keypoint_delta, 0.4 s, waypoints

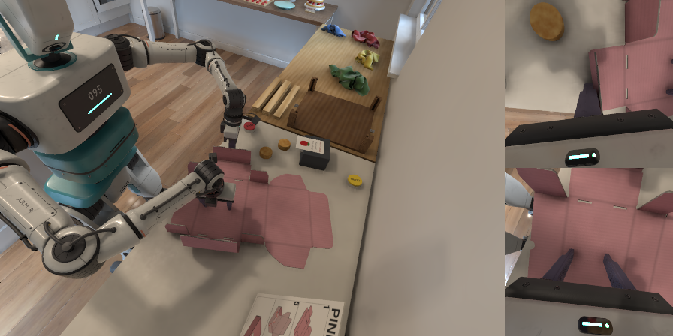R -67 722 425, 3 97 24, 99 0 -10, 74. L -30 719 655, -1 99 -12, -10 -12 -99, 0. Base. Camera 740, 6 77 64, 100 -8 0

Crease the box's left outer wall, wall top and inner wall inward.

R500512500495499501504500499 L499504479503504527503499528 B500500500
